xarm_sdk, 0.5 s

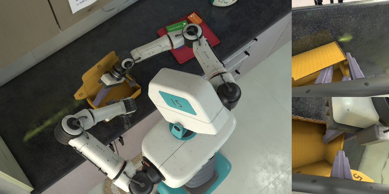R 478 103 80, 4 74 -67, -2 67 74, 0. L 443 114 27, 50 26 -82, 1 95 31, 36. Base. Camera -130 371 1619, 28 -27 -92, -70 -71 0
right.set_servo_cartesian([477.7, 103.3, 80.4, 131.9, 2.2, 179.0])
right.set_gripper_position(0)
left.set_servo_cartesian([443.4, 114.2, 26.7, 159.5, 28.3, 169.1])
left.set_gripper_position(242)
base.move(0.0, 0.0, 0.0)

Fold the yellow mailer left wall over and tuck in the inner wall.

right.set_servo_cartesian([478.6, 106.3, 52.9, 151.8, 2.3, 178.8])
right.set_gripper_position(14)
left.set_servo_cartesian([445.6, 111.6, 31.7, 180.8, 29.9, 179.6])
left.set_gripper_position(241)
base.move(0.0, -0.1, 0.0)
